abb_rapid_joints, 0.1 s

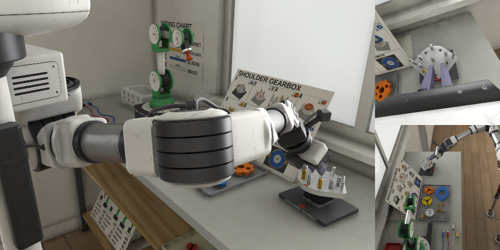R joints 91 105 -98 111 -111 43 48, 763 -312 133, 67 -16 -72, -24 -97 0, 15. Torso joints 580. Base. Camera -10 -605 538, 67 65 -36, 69 -72 0
MoveAbsJ [91.2,104.6,-98.0,111.3,-110.9,43.1,48.3], vmax, fine, tool0;
g_MoveTo 15.5;
Set_torso [580.4];
Set_base [0.0,0.0,0.0];

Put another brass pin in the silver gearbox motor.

MoveAbsJ [90.2,105.2,-96.7,115.5,-112.7,45.1,51.8], vmax, fine, tool0;
Set_base [-0.1,0.3,0.0];
